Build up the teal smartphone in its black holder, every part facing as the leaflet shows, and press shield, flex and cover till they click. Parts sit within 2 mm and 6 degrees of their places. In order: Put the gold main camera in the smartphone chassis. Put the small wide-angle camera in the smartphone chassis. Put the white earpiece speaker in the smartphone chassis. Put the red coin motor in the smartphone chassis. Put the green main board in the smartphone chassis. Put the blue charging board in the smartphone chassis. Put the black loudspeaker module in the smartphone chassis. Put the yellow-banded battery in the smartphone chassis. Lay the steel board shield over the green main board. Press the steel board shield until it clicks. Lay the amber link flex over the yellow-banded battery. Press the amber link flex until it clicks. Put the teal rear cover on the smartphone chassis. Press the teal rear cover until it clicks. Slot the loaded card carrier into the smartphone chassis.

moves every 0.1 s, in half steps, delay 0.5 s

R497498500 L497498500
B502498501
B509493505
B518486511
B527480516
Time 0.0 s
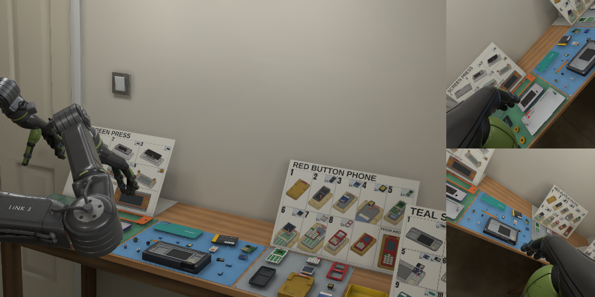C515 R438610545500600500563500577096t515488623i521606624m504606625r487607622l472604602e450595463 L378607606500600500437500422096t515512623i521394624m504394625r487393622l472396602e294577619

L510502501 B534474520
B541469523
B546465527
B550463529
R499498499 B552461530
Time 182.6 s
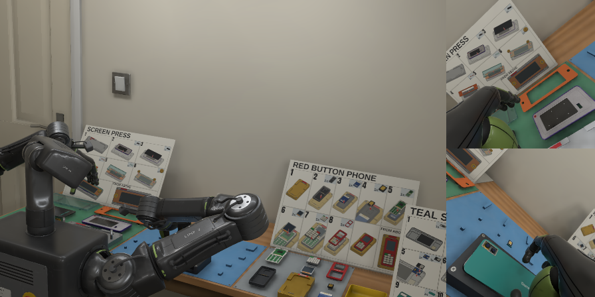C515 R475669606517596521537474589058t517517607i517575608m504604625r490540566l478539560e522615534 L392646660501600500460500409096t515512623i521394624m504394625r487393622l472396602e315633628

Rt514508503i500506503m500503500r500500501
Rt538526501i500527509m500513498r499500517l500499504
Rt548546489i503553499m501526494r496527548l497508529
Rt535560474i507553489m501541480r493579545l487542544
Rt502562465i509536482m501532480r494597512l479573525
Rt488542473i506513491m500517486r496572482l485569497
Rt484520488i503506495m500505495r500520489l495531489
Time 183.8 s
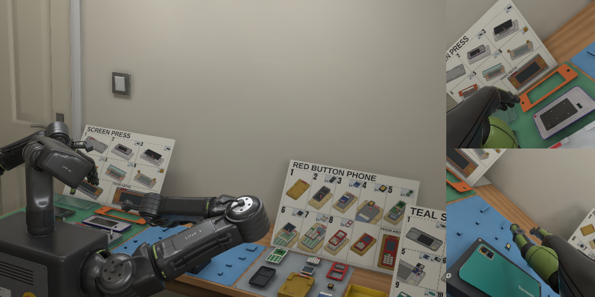C515 R476667607514597522538474589033t565598576i526640600m504651604r483635607l460607599e522615532 L392646660501600500460500409096t515512623i521394624m504394625r487393622l472396602e315633628

Rt476470493i501475496m502484466r503475455l519472459
Rt488484496i500492498
Rt496495499i500496499r500500493l500500493
Rt497498499l500500497
R509498501499500502500
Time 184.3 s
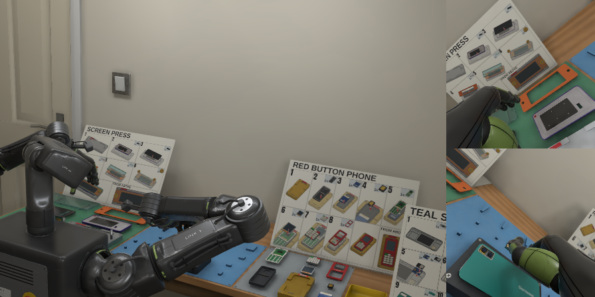C515 R476667607514597522538474589000t546575588i516576629m504560609r487565612l459566602e522615532 L392646660501600500460500409096t515512623i521394624m504394625r487393622l472396602e315633628

R520496507497500505500t498499499e507506480
R530498509494500505500
R539502511491500506500
R543506511487500508500
R546508515487500508500
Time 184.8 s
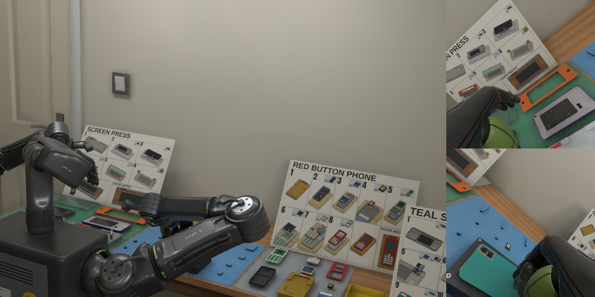C515 R476667607515596522538474589000t523545582i517549625m506544575r490540567l478539561e522615532 L392646660501600500460500409096t515512623i521394624m504394625r487393622l472396602e315633628

R544508514488500506500
R541510512488502506500
R535510510491502506500
R529510508494500505500
R524508507494500505500
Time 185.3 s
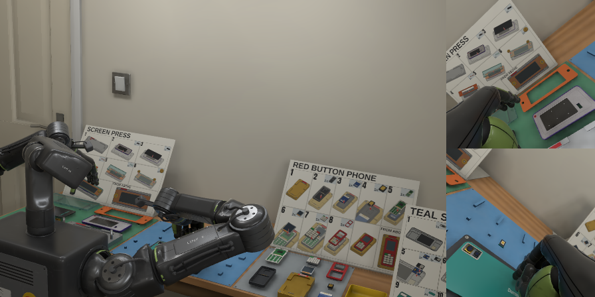C515 R484668609509599514539483590000t521545581i517548625m506544575r490540567l478539559e525619526 L392646660501600500460500409096t515512623i521394624m504394625r487393622l472396602e315633628

R520508507492500504500
R515510503
R507508500497500500500
R502504497
R497500493
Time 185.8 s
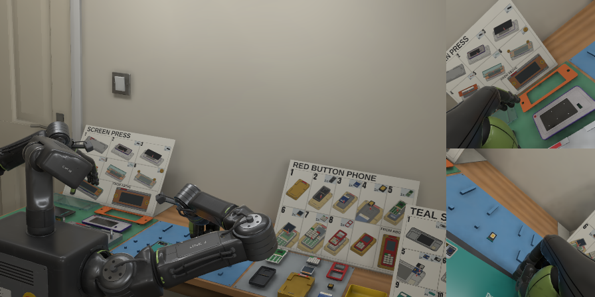C515 R495671612503600504541495591000t521545581i517548625m506544575r490540567l478539559e527623524 L392646660501600500460500409096t515512623i521394624m504394625r487393622l472396602e315633628

R496498492
hold
R498498496
hold
R500498497i500498500
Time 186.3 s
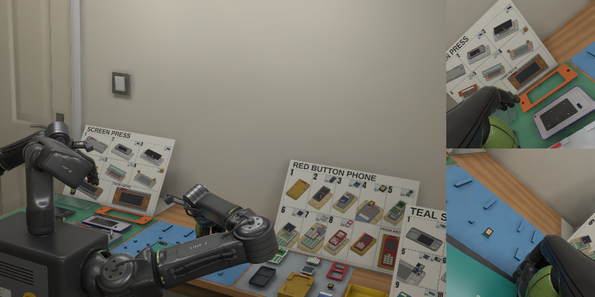C515 R498674613500600500541500591000t521545581i517548625m506544575r490540567l478539559e528625525 L392646660501600500460500409096t515512623i521394624m504394625r487393622l472396602e315633628

hold
R500496500
R500492503
R497486500i500501500
R491480499
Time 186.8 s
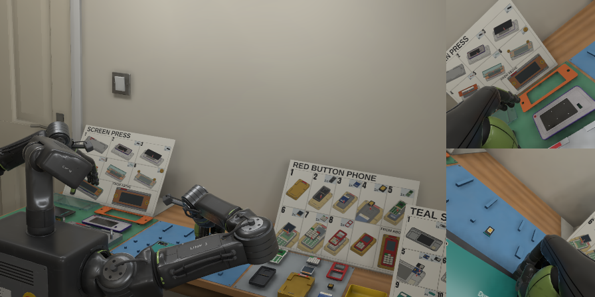C515 R497674612500600500541500591000t521545581i517549625m506544575r490540567l478539559e528625524 L392646660501600500460500409096t515512623i521394624m504394625r487393622l472396602e315633628

R481478496e492482504
R470480493e491478506
R460484491
R454486489
R445488488
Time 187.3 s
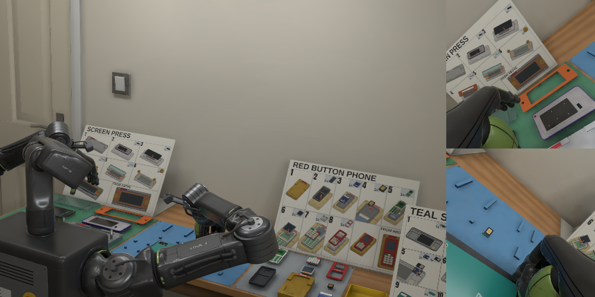C515 R498673612500600500541500591000t521544580i517546624m506544575r490540567l478539559e528624524 L392646660501600500460500409096t515512623i521394624m504394625r487393622l472396602e315633628

R445492488
R451496490
R460496491
R477498494
hold
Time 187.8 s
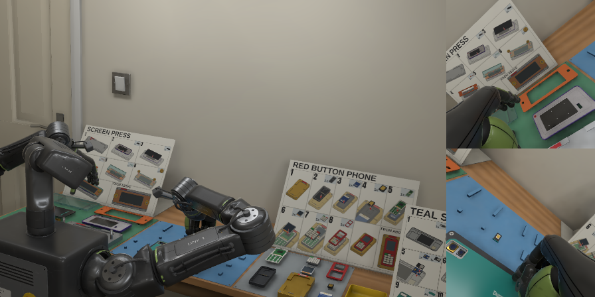C515 R489668611500600500541500591000t521544580i518545624m506544575r490540567l478539559e525619527 L392646660501600500460500409096t515512623i521394624m504394625r487393622l472396602e315633628

R501498498
hold
R501500498502500501500
R500508497510500497500
R499516494515500493500
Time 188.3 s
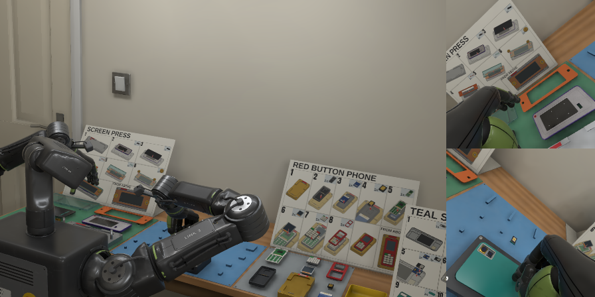C515 R477667609501600500541500591000t521544580i518545624m506544575r490540567l478539559e522615532 L392646660501600500460500409096t515512623i521394624m504394625r487393622l472396602e315633628

R499516494517502493500
R499514494516500494500e502502494
R498512496513500495500e502500497
R498510496510500497500
R500512497
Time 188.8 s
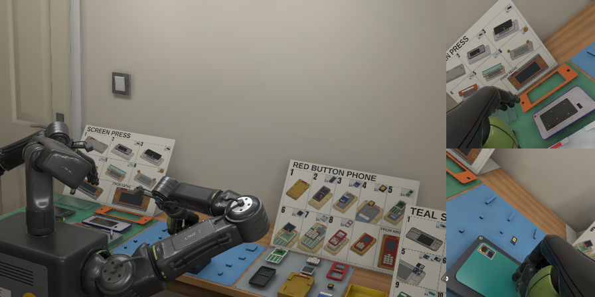C515 R477668609501600503541497591000t521544580i518545624m506544575r490540567l478539559e522615532 L392646660501600500460500409096t515512623i521394624m504394625r487393622l472396602e315633628

R500514500
R500514500
R500520497i500502501
R500526497i499503501
R500530497
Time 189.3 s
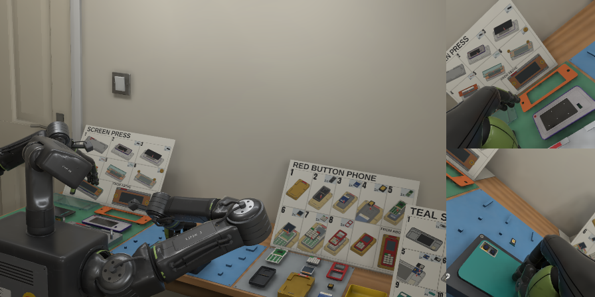C515 R477672608507598516540483590000t521544580i518545624m506544575r490540567l478539559e523617531 L392646660501600500460500409096t515512623i521394624m504394625r487393622l472396602e315633628

Ri499503501
Ri499504501
R500518497
R500508497i499504502
R500492500496500499500i499505502
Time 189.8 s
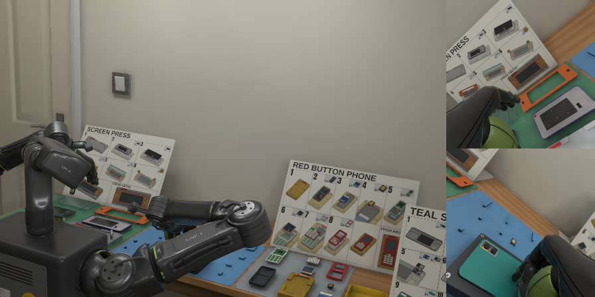C515 R477673608507598518541480589000t521544580i518545623m506544575r490540567l478539559e524618531 L392645659501600500460500409096t515512623i521394624m504394625r487393622l472396602e315633628

R500478500i499505502
R500466500i500502501
R501468498i500498499
R501480498
hold
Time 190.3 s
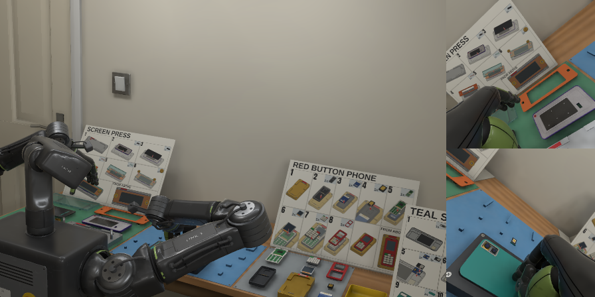C515 R477672608507598517541482590000t521544581i517547624m506544575r490540567l478539559e524618531 L392646660501600500460500408096t515512623i521394624m504394625r487393622l472396602e315633628

Ri500498500
Ri500498499
R498500499i500499500
R498508499
R500516497i500501501
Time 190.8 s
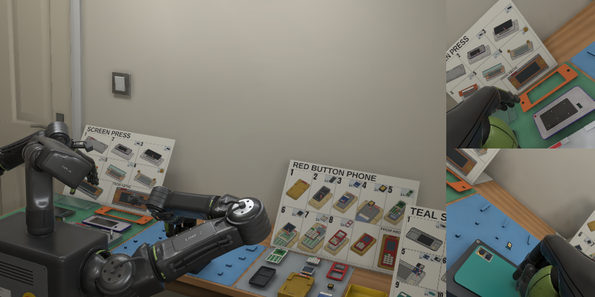C515 R477666608507598516540482590000t521544581i517548624m506544575r490540567l478539559e523616530 L392645660501600500460500409096t515512623i521394624m504394625r487393622l472396602e315633628

R500518497
R500516497
R500512500
R500510500e499498502
R501512498
R500514497
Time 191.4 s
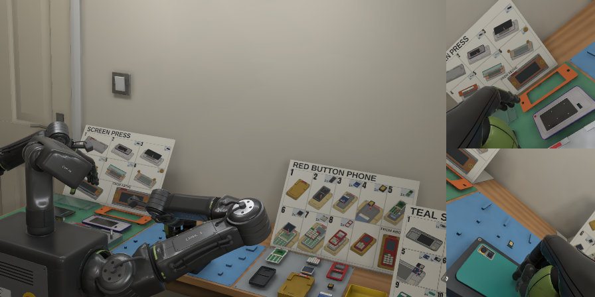C515 R477669608507598516540482590000t521544581i517547624m506544575r490540567l478539559e523616530 L392646660501600500460500409096t515512623i521394624m504394625r487393622l472396602e315633628

R498516499
R500524497
R500530497
R500534497
R500536497i499503501
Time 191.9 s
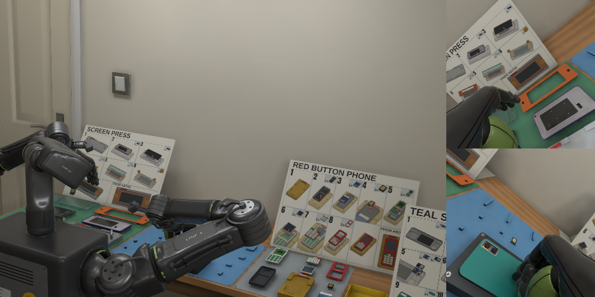C515 R477673608507598517540482590000t521544580i518546624m506544575r490540567l478539559e523617531 L392646660501600500460500409096t515512623i521394624m504394625r487393622l472396602e315633628

R500534497
R500524497
R500512497i499504501
R501496498i499504501
R500480500i499504501
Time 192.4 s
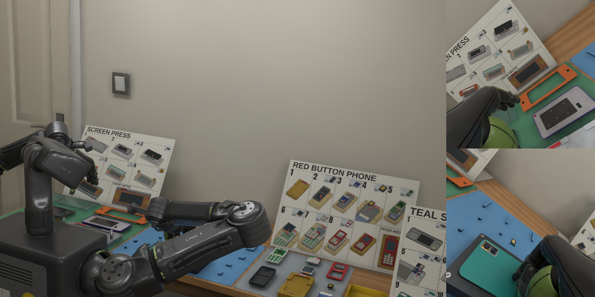C515 R477673608508598520541479589000t521544580i518545624m506544575r490540567l478539559e524618531 L392645659501600500460500409096t515512623i521394624m504394625r487393622l472396602e315633628

R500466500
R500464497i500502501
R500478497
Ri500501500
Ri500499500
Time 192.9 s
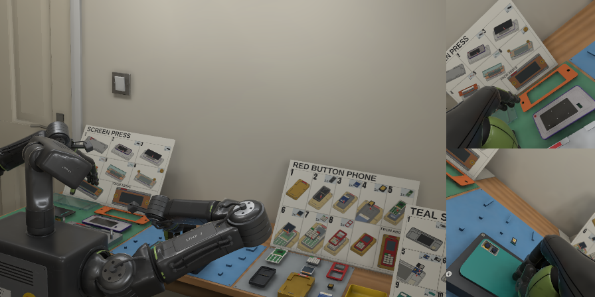C515 R477672608507598517540482590000t521544580i517547624m506544575r490540567l478539559e524618531 L392646660501600500460500408096t515512623i521394624m504394625r487393622l472396602e315633628

hold
R500500500
R500508500
R501516498e502502501
R500518497e500500503
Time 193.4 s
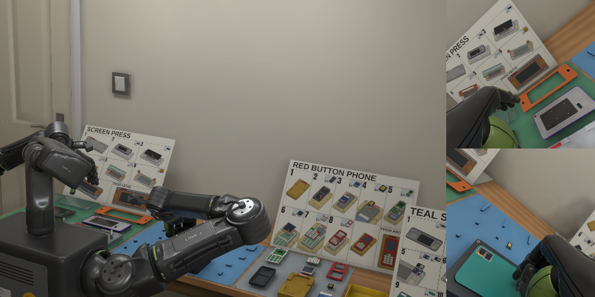C515 R477666608507598516540482590000t521544581i517548625m506544575r490540567l478539559e523616530 L392645660501600500460500409096t515512623i521394624m504394625r487393622l472396602e315633628

R498514499
R500514500
R500512500
R501512498
R500516497
R500518497
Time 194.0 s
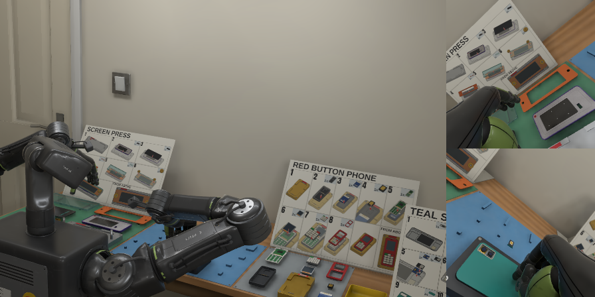C515 R477669608507598517540482590000t521544581i517548624m506544575r490540567l478539559e523616530 L392646660501600500460500409096t515512623i521394624m504394625r487393622l472396602e315633628

R500526497
R500532497
R500538497
hold
Ri499503501
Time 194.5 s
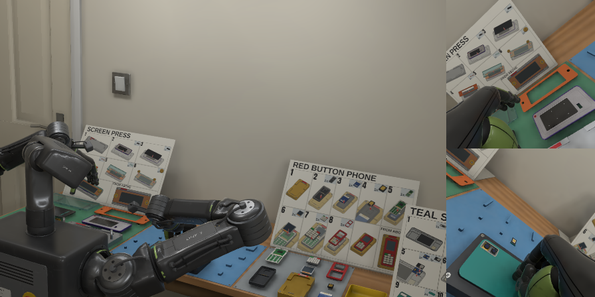C515 R477672609507598517540481589000t521544581i517547624m506544575r490540567l478539559e524617532 L392645660501600500460500409096t515512623i521394624m504394625r487393622l472396602e315633628

R501528496
R499514494i499504501
R500498497
R500482500
R502468501
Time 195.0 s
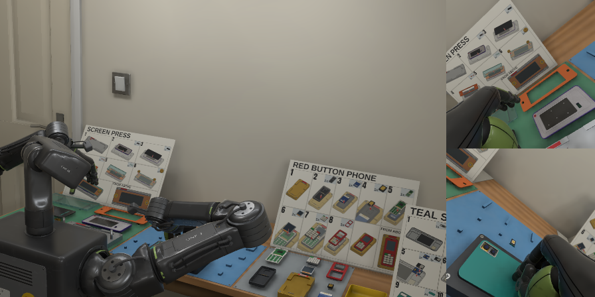C515 R477673609508598520541479589000t521544581i518546624m506544575r490540567l478539559e524618532 L392645659501600500460501409096t515512623i521394624m504394625r487393622l472396602e315633628

R501464498i500499500
R500478497e494486491
hold
hold
Ri500499500
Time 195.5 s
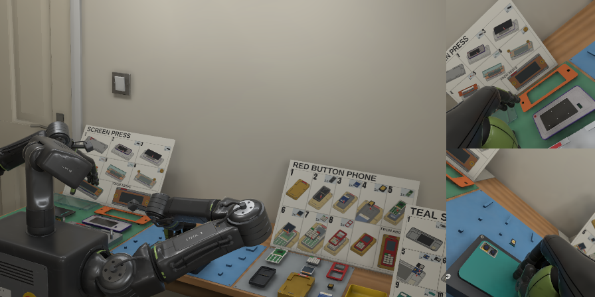C515 R477670608507598516540482590000t521544581i517549625m506544575r490540567l478539559e524617531 L392646660501600500460500408096t515512623i521394624m504394625r487393622l472396602e315633628

hold
Rt500500507i499508502
Rt498491529i497528504
Rt496467542i498545502
Rt495449532i499546497l501500500
Rt497456513i501530495
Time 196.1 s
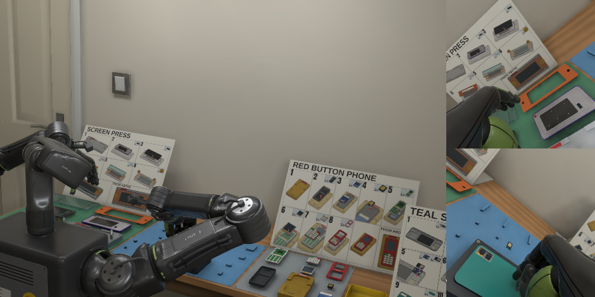C515 R477667608507598516540482590000t521544581i517548625m506544575r490540567l478539559e523615530 L392646660501600500460500409096t515512623i521394624m504394625r487393622l472396602e315633628

Rt499474499
hold
hold
hold
hold
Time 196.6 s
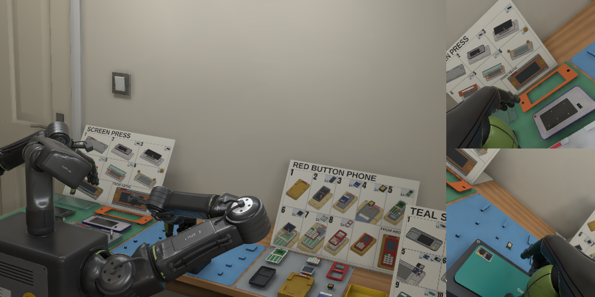C515 R477667608507598516540482590040t517514624i515593627m506544575r490540567l478539559e523615530 L392646660501600500460500409096t515512623i521394624m504394625r487393622l472396602e315633628

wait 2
R503490507500506500500t500515502i500490502
R504484515499512502500t500518498i500488502
R504490522497522500500t499516495i499487500
R504498525496532502500t499511488i499489492
R506502526496536502500t501510486i500489487
R507506525496536502500t501512489i501489484
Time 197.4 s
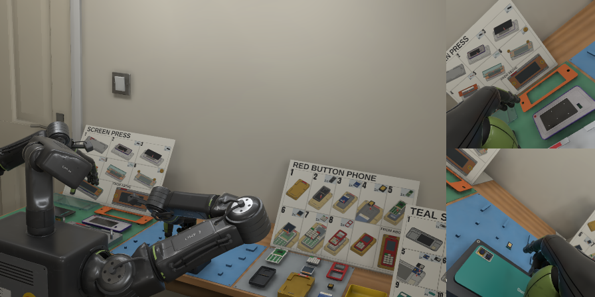C515 R477667608507598516540482590072t516488623i515606624m506544575r490540566l479539559e523615530 L392646660501600500460500409096t515512623i521394624m504394625r487393622l472396602e315633628

R507508525496536502500t502513494i502490490
R507508525498536503500t501511498i501490496
R507508525498536503500t501510499i501490499
R507510522498536503500i501495500
R507510522498536503500i501495500e467494543
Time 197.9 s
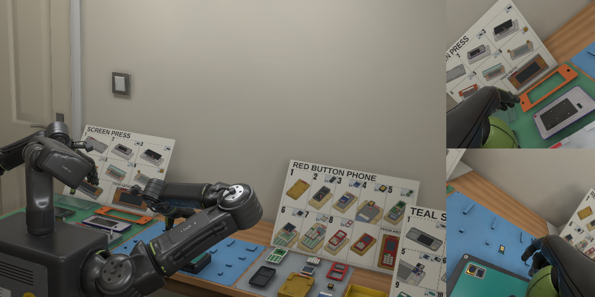C515 R478665614509599512560485578036t516512613i515583618m506544575r490540566l479539559e517610539 L392646660501600500460500408096t515512623i521394624m504394625r487393622l472396602e315633628

R507510522498536503500t500497500i501496499m500500499
R507510522498536503500t500502497i502488495m500500497r500500498l500501498
R507512522498536503500t500501500i500498500m499500500r500500499l500501500
R508512520499534504500t501506498i501494499m500500499r500500499l500500499
R506514519499534504500t500500501i499504502m500500501r500500501l500500501
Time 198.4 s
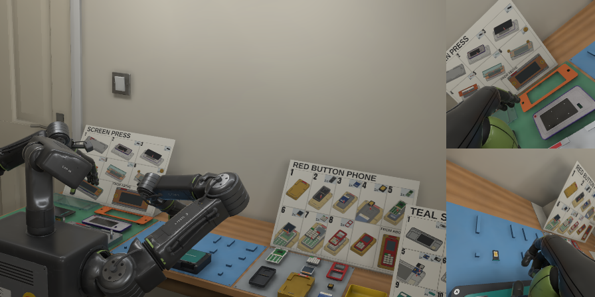C515 R480668621508599506584490554012t517529607i517568608m506544575r490540566l479539559e509608553 L392646660501600500460500409096t515512623i521394624m504394625r487393622l472396602e315633628

R506514519499536504500m500500501
R506516519500536503500
R507516517502536504500
R507518515501536506500
R505520511499532504500
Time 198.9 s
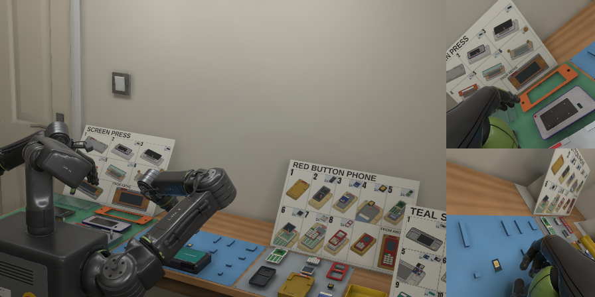C515 R482671627506600501597494525006t517531605i518561606m506543573r490540565l478539559e502609563 L392646660501600500460500409096t515512623i521394624m504394625r487393622l472396602e315633628

R504520508500526503500
R503512502502516501500
hold
hold
hold
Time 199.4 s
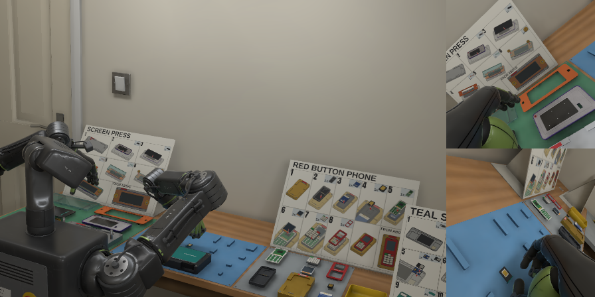C515 R484677633501600500599499488008t517531606i518563607m506543574r490540566l478539559e496614572 L392646660501600500460500409096t515512623i521394624m504394625r487393622l472396602e315633628

hold
R501508496
R499516494
R499516494
R501512496
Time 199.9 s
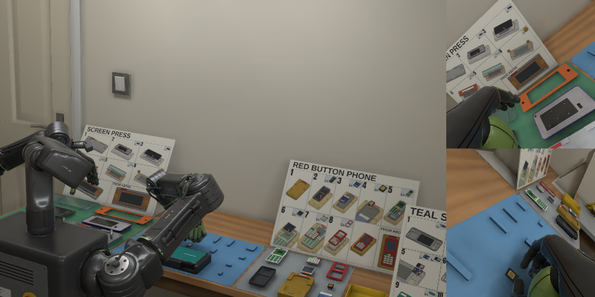C515 R484680634500600500597500475008t517531606i518563607m506543574r490540566l478539559e495617575 L392646660501600500460500409096t515512623i521394624m504394625r487393622l472396602e315633628

R502506497
R501502498
Rt500499501
hold
hold
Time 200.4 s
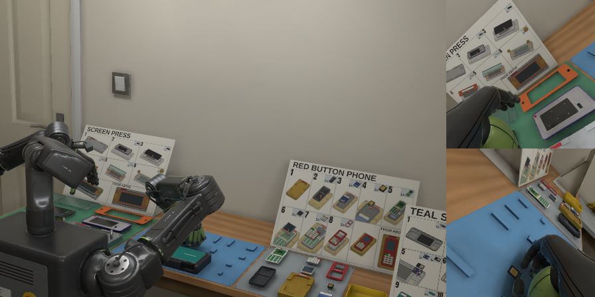C515 R484683633500600500597500475008t517531606i518563607m506543574r490540566l478539559e495618575 L392646660501600500460500409096t515512623i521394624m504394625r487393622l472396602e315633628

hold
R501502498
hold
Rt501498502
R501502498
hold
Rt500503501i500496500
Rt500504501
Ri500495501
Ri501495500
Rt501501501i501495500
Rt500501501i500500499
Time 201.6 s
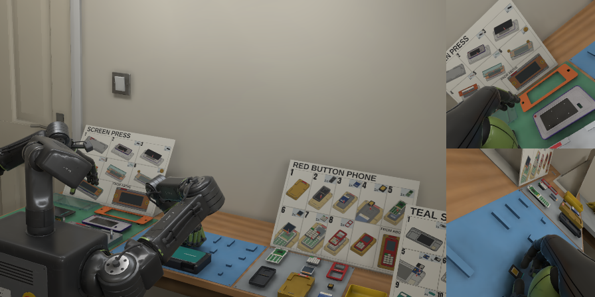C515 R484683633500600500597500475008t517531606i518563607m506543574r490540566l478539559e495618575 L392646660501600500460500409096t515512623i521394624m504394625r487393622l472396602e315633628

Rt500498500i500498498
Rt501500499i501496497m500500498r500500498l501500498
Rt501501499i501495498m500500497r500500497
R500492497i501495498m500500497r500500497l501501497
R499482494t500502500i500496499m500500497r500500497
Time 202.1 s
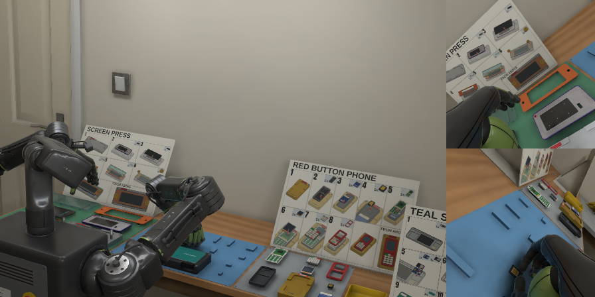C515 R484683633500600500597500475000t517536606i519558609m506543574r490540566l478539559e495618576 L392646660501600500460500409096t515512623i521394624m504394625r487393622l472396602e315633628

R500472493t500502500i500497499m500500497r500500497l501500498
R501468488t500502500m500500497r500500497l500500498e500478486
R501466478t500502502i500498502m500500505r500500504l500499504e498464479
R502464470501500498500t500503502i500499502e498458472
R502472470e503468475
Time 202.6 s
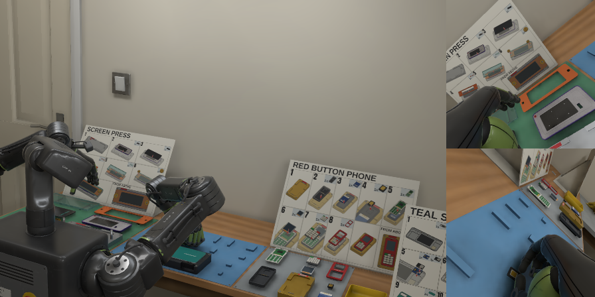C515 R484683633500600500597500475000t518537604i519554606m506543571r490540563l479540557e495618575 L392646660501600500460500409096t515512623i521394624m504394625r487393622l472396602e315633628

R503486482t500500499
Rt500502498i500497498m500500499r500500499l500500499
Rm500500497r500500497l500500498
Rm500500497l500500497
Rm500500497r500500497
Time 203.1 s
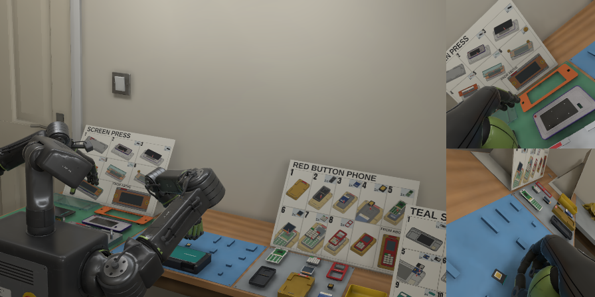C515 R484676630500600500597500475000t518539606i519552607m506543571r490540563l479539557e495611571 L392646660501600500460500409096t515512623i521394624m504394625r487393622l472396602e315633628

R501496498t500502499
R501488498t500498500i500503500m500500501r500500501l501500501
R501482498t500493500i499509500m500500502r500500502
R500482497t500491502i498511501m500499503r500500502l500500502
R501484496t500493501m500500502r500500502l500500502
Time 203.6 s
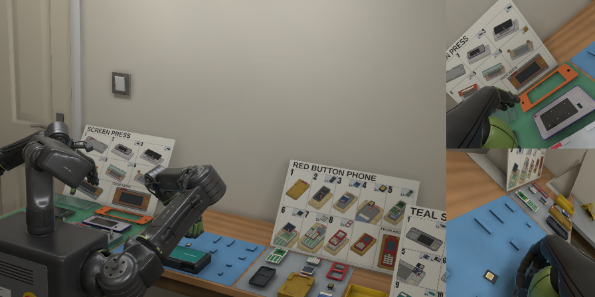C515 R484674627501600501597500475000t518540606i519551607m506543571r490540563l479539557e495609569 L392646660501600500460500409096t515512623i521394624m504394625r487393622l472396602e315633628

Rt500497500i499504500m500500502r500500502
R501496498m500501502l500500501
hold
hold
R499508509500498500500
